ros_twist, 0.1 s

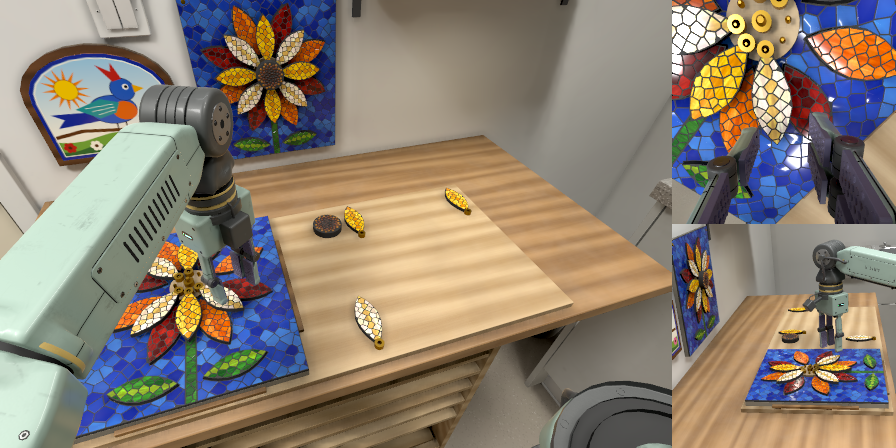R 616 216 83, 0 0 -100, 62 -78 0, 40. Base. Camera 243 180 485, 72 -24 -65, -31 -95 1

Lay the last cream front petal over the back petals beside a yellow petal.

twist: {linear: {x: -0.077, y: -0.199, z: 0.013}, angular: {x: 0.01, y: -0.01, z: -0.68}}
gripper: {position: 0.052}
cmd_vel: {linear: {x: 0.000, y: 0.000}, angular: {z: 0.00}}
